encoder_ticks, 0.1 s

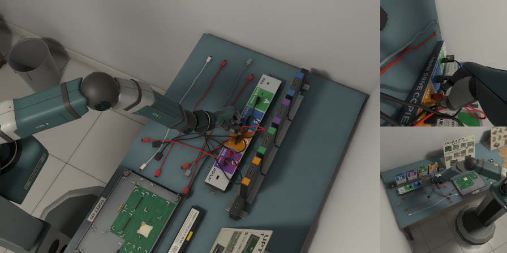R joints 52 75 76 -31 -48, 496 -577 59, -5 -66 -75, 95 -26 16, 0, tips 10 35 125, 17 57 127, 7 45 63. Torso joints 769. Base. Camera -152 -756 1431, 39 23 -89, 37 -93 -7
2637,2906,2917,1690,1507,0,10,35,125,17,57,127,7,45,63,769,0,0,2048

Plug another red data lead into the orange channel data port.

2637,2911,2912,1694,1504,0,17,60,116,20,31,116,7,45,63,768,0,0,2048
